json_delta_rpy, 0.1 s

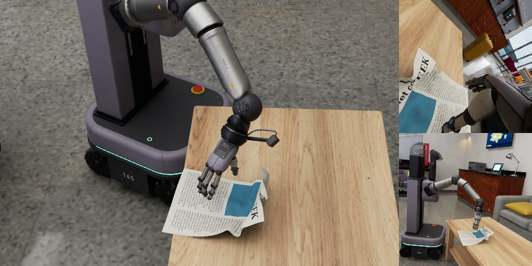R 519 -436 534, -7 0 -100, -17 -98 1, 81, tips 13 -10 103, 18 89 104, 3 89 105, -11 90 102. Camera 1108 -1379 1699, -42 61 -67, 85 53 -5

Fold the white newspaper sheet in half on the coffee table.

{"arm": {"position": {"x": -4.1, "y": -0.4, "z": -16.7}}}
